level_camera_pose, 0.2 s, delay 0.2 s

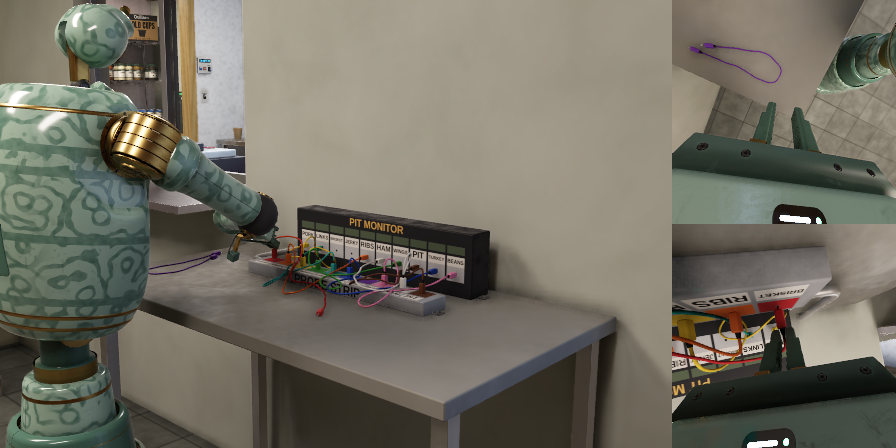R -171 413 2004, 42 50 76, -88 1 48, 8. L -574 225 2008, 25 96 -15, -51 0 -86, 23. Base. Camera 1311, 0 18 98, 100 0 0
R457603751542550576412501548008 L357556752525596485449500414023 B500500500

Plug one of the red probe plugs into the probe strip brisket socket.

R457608751541552575412500548009
